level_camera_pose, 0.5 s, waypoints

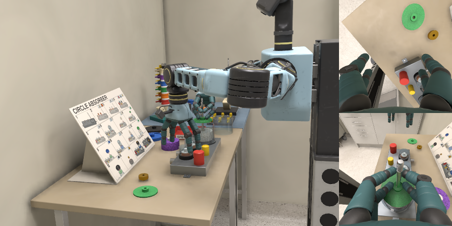R 122 346 1414, -19 52 -83, -97 0 22, 0, tips 18 -5 130, 19 8 131, -19 22 131, -19 -11 131. L 16 356 1069, 0 100 1, -67 0 74, 105, tips 19 60 131, 19 -61 131, -19 -60 131, -19 60 131. Base. Camera 506, -1 23 97, 100 5 0
R531587603481552417403500522000t500500500i500500500m500500500r500500500 L504589517500600501433500574105t500500500i500500500m500500500r500500500 B500500500

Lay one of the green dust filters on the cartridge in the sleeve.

R531595603481553417403500522000t500502499i500497498m500494498r500505498 L504589517500600501433500574104
